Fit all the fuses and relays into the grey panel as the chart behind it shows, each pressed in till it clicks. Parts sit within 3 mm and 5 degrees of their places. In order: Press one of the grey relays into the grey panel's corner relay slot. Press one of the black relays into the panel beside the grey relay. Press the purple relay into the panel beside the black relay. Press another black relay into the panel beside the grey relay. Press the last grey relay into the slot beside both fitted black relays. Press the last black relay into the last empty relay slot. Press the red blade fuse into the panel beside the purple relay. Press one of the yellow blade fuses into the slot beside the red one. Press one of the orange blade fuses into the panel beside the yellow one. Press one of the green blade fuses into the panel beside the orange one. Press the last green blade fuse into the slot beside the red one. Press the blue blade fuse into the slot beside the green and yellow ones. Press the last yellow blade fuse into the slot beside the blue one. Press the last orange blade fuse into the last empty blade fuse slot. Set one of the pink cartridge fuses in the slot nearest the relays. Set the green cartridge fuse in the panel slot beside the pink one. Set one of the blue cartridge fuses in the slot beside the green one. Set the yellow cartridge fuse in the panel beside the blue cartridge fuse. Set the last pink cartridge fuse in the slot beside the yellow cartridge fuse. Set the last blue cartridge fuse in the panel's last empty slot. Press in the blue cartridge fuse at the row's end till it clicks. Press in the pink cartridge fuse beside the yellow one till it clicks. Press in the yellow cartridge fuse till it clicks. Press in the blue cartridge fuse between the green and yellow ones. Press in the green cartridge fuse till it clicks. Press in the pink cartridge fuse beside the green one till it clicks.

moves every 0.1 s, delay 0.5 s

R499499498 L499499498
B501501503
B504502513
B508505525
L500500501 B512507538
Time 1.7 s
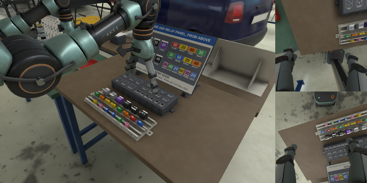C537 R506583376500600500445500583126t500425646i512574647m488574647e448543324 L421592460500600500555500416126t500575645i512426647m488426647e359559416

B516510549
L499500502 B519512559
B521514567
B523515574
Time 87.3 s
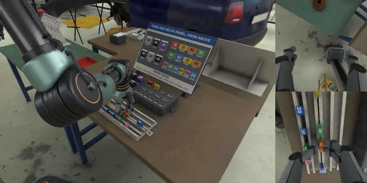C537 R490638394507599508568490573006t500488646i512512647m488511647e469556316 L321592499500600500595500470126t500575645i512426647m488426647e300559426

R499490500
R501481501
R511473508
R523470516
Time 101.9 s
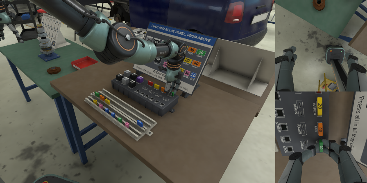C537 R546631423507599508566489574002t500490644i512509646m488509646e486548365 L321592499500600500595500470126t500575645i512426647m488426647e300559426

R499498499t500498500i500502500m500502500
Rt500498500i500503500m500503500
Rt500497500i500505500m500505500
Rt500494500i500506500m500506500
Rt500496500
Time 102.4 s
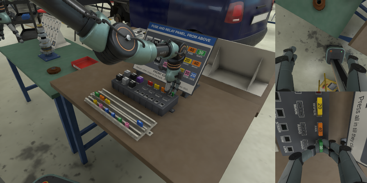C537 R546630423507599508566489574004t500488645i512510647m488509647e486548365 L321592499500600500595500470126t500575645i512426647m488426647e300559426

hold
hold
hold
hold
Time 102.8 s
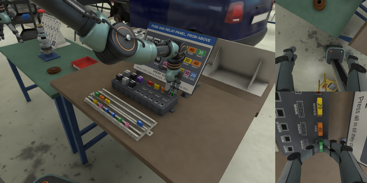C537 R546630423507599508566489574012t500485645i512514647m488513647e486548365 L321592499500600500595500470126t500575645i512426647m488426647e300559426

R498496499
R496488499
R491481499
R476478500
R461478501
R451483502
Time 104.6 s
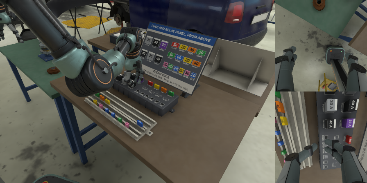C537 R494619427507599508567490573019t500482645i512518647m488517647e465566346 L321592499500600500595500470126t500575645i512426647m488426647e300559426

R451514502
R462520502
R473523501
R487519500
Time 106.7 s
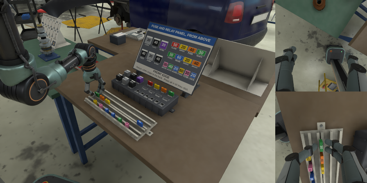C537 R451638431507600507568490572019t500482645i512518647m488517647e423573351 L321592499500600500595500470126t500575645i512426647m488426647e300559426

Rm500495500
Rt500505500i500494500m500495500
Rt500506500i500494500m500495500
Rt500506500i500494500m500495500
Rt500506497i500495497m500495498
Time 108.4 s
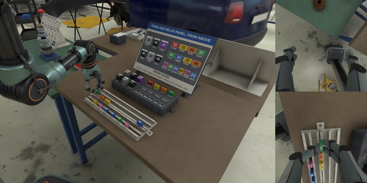C537 R452631431507599507568490572002t500490645i512509646m488509646e423573351 L321592499500600500595500470126t500575645i512426647m488426647e300559426

R552495505
R551497505
R551498505
R551499506
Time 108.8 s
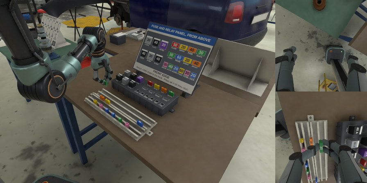C537 R468619433507599507568490572002t500490645i512509646m488509646e441572353 L321592499500600500595500470126t500575645i512426647m488426647e300559426

R551502506
R549506506
R538511504
R527515502
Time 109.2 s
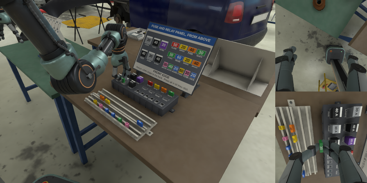C537 R490618435506600507568491572002t500490645i512509646m488509646e461567356 L321592499500600500595500470126t500575645i512426647m488426647e300559426

R513513500
R505509500
R500504499
R499501499
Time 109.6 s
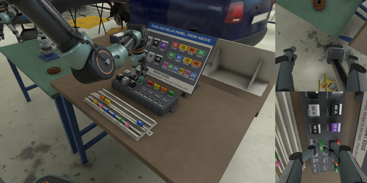C537 R510621438506600507569491572002t500490645i512509646m488509646e472560362 L321592499500600500595500470126t500575645i512426647m488426647e300559426

hold
hold
hold
R499501499m500475486
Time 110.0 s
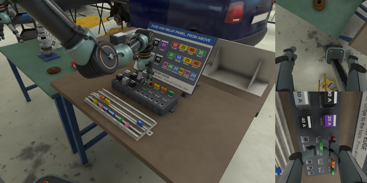C537 R514626438506600507568490572002t500490645i512509646m488509646e473559364 L321592499500600500595500470126t500575645i512426647m488426647e300559426

R499503500500501499500
R499504500
R499504500
R499504499
R499504499
R500503499
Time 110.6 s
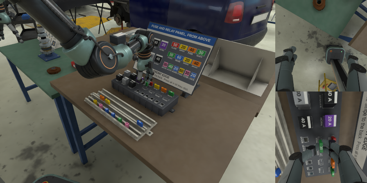C537 R514626438507600507568490572002t500490645i512509646m488509646e472560364 L321592499500600500595500470126t500575645i512426647m488426647e300559426

hold
hold
hold
R499505499
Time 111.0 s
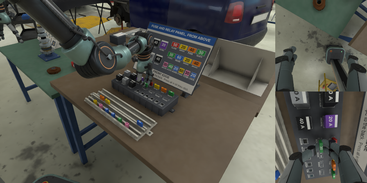C537 R514628439508599507569490572002t500490645i512509646m488509646e471560365 L321592499500600500595500470126t500575645i512426647m488426647e300559426

R499509498
R499511498
R499511498
R500511498
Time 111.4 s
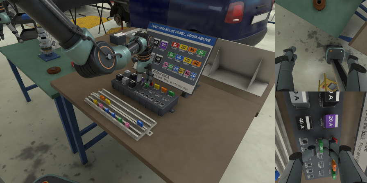C537 R514629439508599507569489572002t500490645i512509646m488509646e471560365 L321592499500600500595500470126t500575645i512426647m488426647e300559426

R500508498
R500503498500500501500
R500500499
R500498499
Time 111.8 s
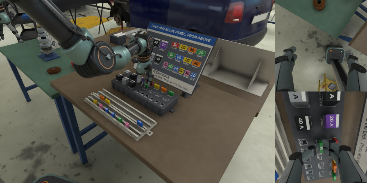C537 R514630439508599508569489572002t500490644i512509646m488509646e471560365 L321592499500600500595500470126t500575645i512426647m488426647e300559426

R500496499
hold
hold
Rt500523488i500481491m500481490
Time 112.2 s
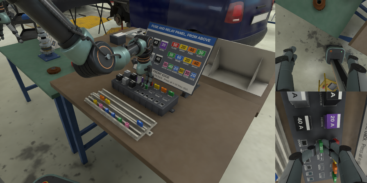C537 R514631438508599508569489572002t500490644i512509646m488509646e471560365 L321592499500600500595500470126t500575645i512426647m488426647e300559426

Rt500508496i500493497m500493497
R499497499t500499500i500501500m500501500
Rt500498500i500502500m500502500
Rt500498500i500503500m500503500
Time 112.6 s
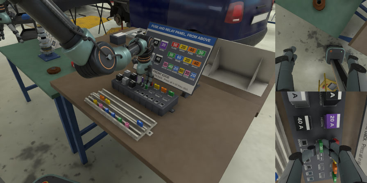C537 R514631439507599507569490572002t500490645i512509646m488509646e471560365 L321592499500600500595500470126t500575645i512426647m488426647e300559426

Rt500497500i500504500m500504500
Rt500495500i500506500m500505500
Rt500496500
Rm500503500
hold
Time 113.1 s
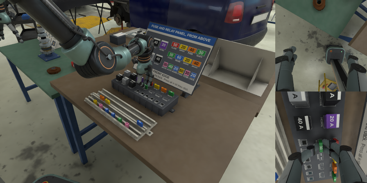C537 R514630439507599507569490572008t500486645i512511647m488511646e471560365 L321592499500600500595500470126t500575645i512426647m488426647e300559426

hold
hold
R499497498
R499490496
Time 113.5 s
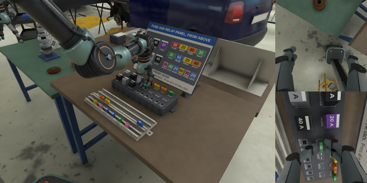C537 R514630439507599507569490572017t500482645i512516647m488516646e471560365 L321592499500600500595500470126t500575645i512426647m488426647e300559426

R499482491
R498476477
R496475462
R495481451
R494488447
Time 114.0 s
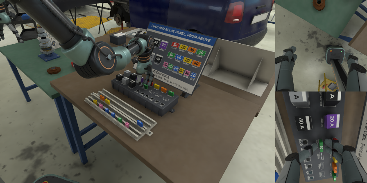C537 R513629438507599507569490572019t500482645i512517647m488517646e472560364 L321592499500600500595500470126t500575645i512426647m488426647e300559426

R493494446
R493498447
R494501447
R494504448500499501500
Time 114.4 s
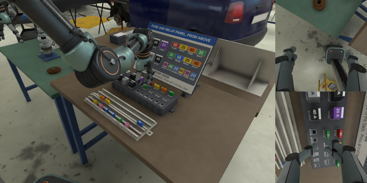C537 R512620425508599508569489572019t500482645i512517647m488517646e478558346 L321592499500600500595500470126t500575645i512426647m488426647e300559426

R493510448
R492515451
R494521461
R496524474
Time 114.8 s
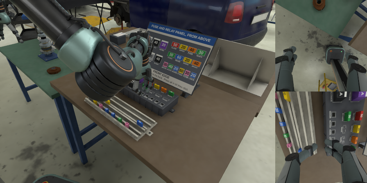C537 R509619402508599508569489572019t500482645i512517647m488517646e488542322 L321592499500600500595500470126t500575645i512426647m488426647e300559426

R498520486
R499512495
R499505498
R499501499
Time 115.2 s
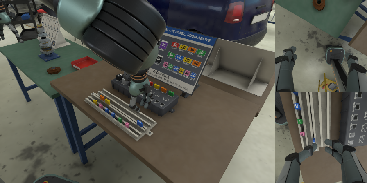C537 R506625383507599508568489572019t500482645i512517647m488517646e496522312 L321592499500600500595500470126t500575645i512426647m488426647e300559426

hold
hold
R499503499
R499508499
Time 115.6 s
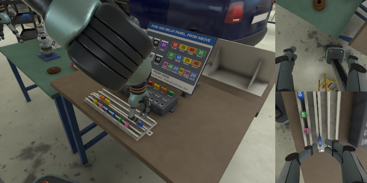C537 R506631379507599508568490572019t500482645i512517647m488517646e491529309 L321592499500600500595500470126t500575645i512426647m488426647e300559426

R498513499
R499513499
R499510499
R499506499
hold
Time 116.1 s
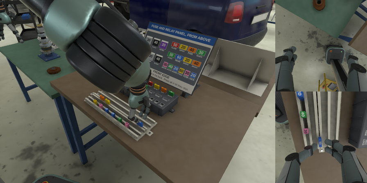C537 R506633379507599508568490572019t500482645i512517647m488517646e489532309 L321592499500600500595500470126t500575645i512426647m488426647e300559426

R500500499499500500500
hold
hold
Rt500504500i500496500m500496500
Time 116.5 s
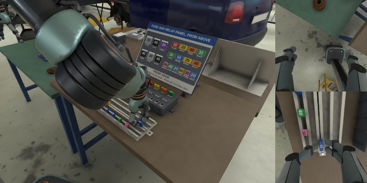C537 R505638379507599508568490572019t500482645i512517647m488517646e484538309 L321592499500600500595500470126t500575645i512426647m488426647e300559426

Ri500495500
Rt500504500i500495500m500496500
Rt500504500i500495500m500495500
Rt500504500i500495500m500495500
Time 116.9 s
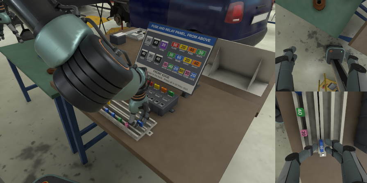C537 R506638379507600507568491572019t500482645i512517647m488517646e484539309 L321592499500600500595500470126t500575645i512426647m488426647e300559426

Rt500504500i500495500m500495500
Rt500501500i500499500m500499500
Rt500512494i500490495m500491496
Rt500524486i500481490m500482490
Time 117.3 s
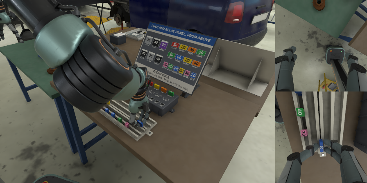C537 R506638379507600507568491572010t500486645i512513647m488513646e484539309 L321592499500600500595500470126t500575645i512426647m488426647e300559426

Rt500531480i500475486m500476486
R499498500i500476487m500477487
R499491500m500477488
R500483501t500529482
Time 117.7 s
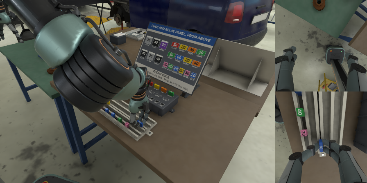C537 R506638379507600507568491573005t500488646i512510647m488510647e484539309 L321592499500600500595500470126t500575645i512426647m488426647e300559426

R503474510
R506470522
R510475534
R512483542
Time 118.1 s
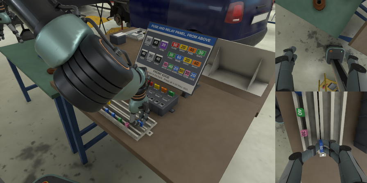C537 R506637379507600507568490572002t500490644i512509646m488509646e485537309 L321592499500600500595500470126t500575645i512426647m488426647e300559426

R513491545
R513495546
R513497546
R513498547
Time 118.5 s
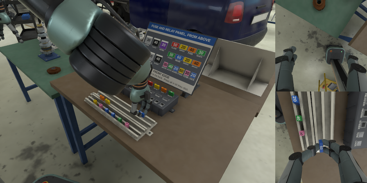C537 R509626388507600507568490573002t500490644i512509646m488509646e491533314 L321592499500600500595500470126t500575645i512426647m488426647e300559426

R513498547
R513499544
R511500536
R508501527
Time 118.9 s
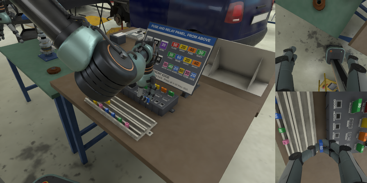C537 R515624407506600507568491572002t500490644i512509646m488509646e484550330 L321592499500600500595500470126t500575645i512426647m488426647e300559426

R504502515
R501503506
hold
hold
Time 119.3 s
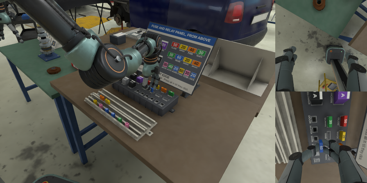C537 R521624426506600506568491573002t500490644i512509646m488509646e479557352 L321592499500600500595500470126t500575645i512426647m488426647e300559426

R500499499
hold
hold
R499501499500501500500
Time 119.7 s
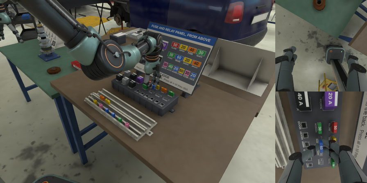C537 R522626431507600507568491573002t500490644i512509646m488509646e478557358 L321592499500600500595500470126t500575645i512426647m488426647e300559426

R499503499
R499504499
R500504499
R500504500
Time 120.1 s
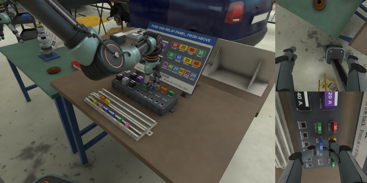C537 R522626431507600507568491573002t500490644i512509646m488509646e478557358 L321592499500600500595500470126t500575645i512426647m488426647e300559426

R499504500
R499503499
hold
Ri500475486
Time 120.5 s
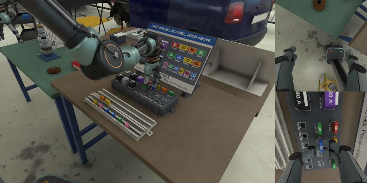C537 R522628431507600506569491572002t500490644i512509646m488509646e477557359 L321592499500600500595500470126t500575645i512426647m488426647e300559426

hold
hold
R499505499
R499509498
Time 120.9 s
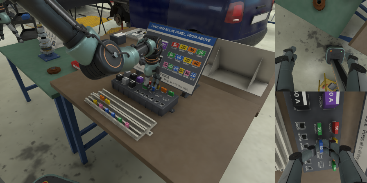C537 R522629431507600507569490572002t500490644i512509646m488509646e477557360 L321592499500600500595500470126t500575645i512426647m488426647e300559426

R499511498
R499511498
R499510498500500501500
Rt500528483m500476487
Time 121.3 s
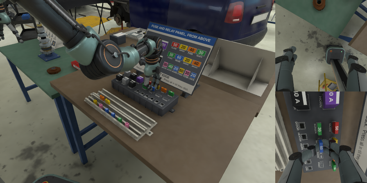C537 R522629431507600507569490572002t500490644i512509646m488509646e477557360 L321592499500600500595500470126t500575645i512426647m488426647e300559426

R500503499
R499500499
R499497499
R499496499
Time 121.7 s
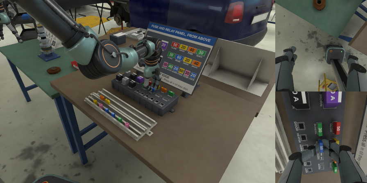C537 R522631431507599507569490572002t500490644i512509646m488509646e476558361 L321592499500600500595500470126t500575645i512426647m488426647e300559426

R499496499
hold
R499496499
hold
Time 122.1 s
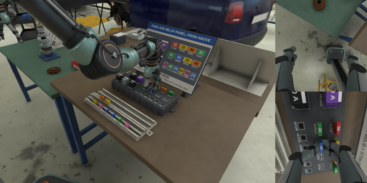C537 R522631431506600507569491572002t500490644i512509646m488509646e476558360 L321592499500600500595500470126t500575645i512426647m488426647e300559426

Rt500522488i500481490m500482491
Rt500508497i500493498m500494498
Rt500499500i500501500m500501500
R499497499t500498500i500502500m500502500
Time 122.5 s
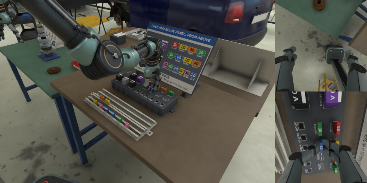C537 R522631431506600507569491572002t500490644i512509646m488509646e477558360 L321592499500600500595500470126t500575645i512426647m488426647e300559426

Rt500497499i500503499m500503499
Rt500497499i500504499m500504499
Rt500495500i500506500m500505500
Rt500497501
Rt500498501m500503501
R499499499
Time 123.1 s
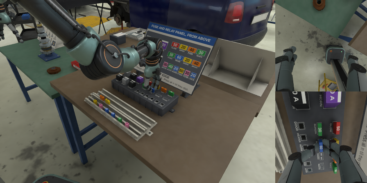C537 R522630431506600507569491572008t500487645i512511647m488511646e477558360 L321592499500600500595500470126t500575645i512426647m488426647e300559426

R499497499
R497490498
R493482497
R480477493
